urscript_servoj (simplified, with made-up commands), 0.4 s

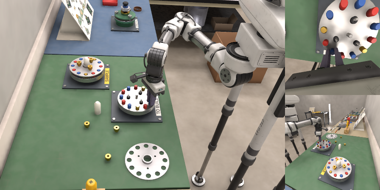R joints 66 97 -80 134 102 -92 45, 576 10 927, -1 0 -100, 41 -91 0, 15. Torso joints 598. Base. Camera 743 895 1729, -11 -75 -65, -99 7 8
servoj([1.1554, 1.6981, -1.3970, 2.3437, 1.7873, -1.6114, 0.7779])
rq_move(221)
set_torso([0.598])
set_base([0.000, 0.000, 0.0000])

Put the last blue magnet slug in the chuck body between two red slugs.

servoj([1.1555, 1.6963, -1.4005, 2.3448, 1.7834, -1.6100, 0.7783])
rq_move(193)
set_base([0.000, 0.000, -0.0001])
